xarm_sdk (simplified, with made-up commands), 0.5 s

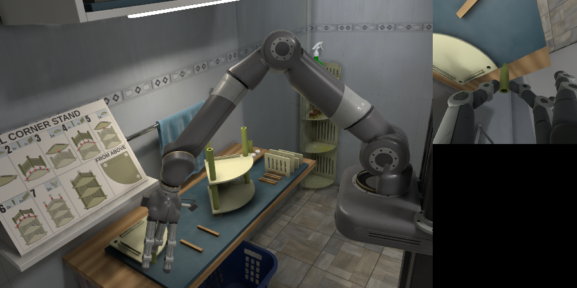R 661 304 127, 32 28 -90, -65 76 0, 16, tips 0 -22 175, 30 106 171, 0 17 177, -30 108 170. Base. Camera 100 949 802, 40 -82 -42, -91 -40 -9
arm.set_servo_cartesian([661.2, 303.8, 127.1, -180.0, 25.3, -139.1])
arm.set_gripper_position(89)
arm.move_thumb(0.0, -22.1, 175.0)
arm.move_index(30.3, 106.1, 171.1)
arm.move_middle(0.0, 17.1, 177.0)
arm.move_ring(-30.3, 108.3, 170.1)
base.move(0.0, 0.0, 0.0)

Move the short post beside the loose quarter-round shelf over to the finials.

arm.set_servo_cartesian([661.2, 303.1, 150.7, -180.0, 25.2, -139.9])
arm.set_gripper_position(6)
arm.move_thumb(0.0, -16.3, 173.3)
arm.move_index(30.3, 100.1, 174.2)
arm.move_middle(0.0, 8.3, 174.0)
arm.move_ring(-30.3, 107.8, 169.8)
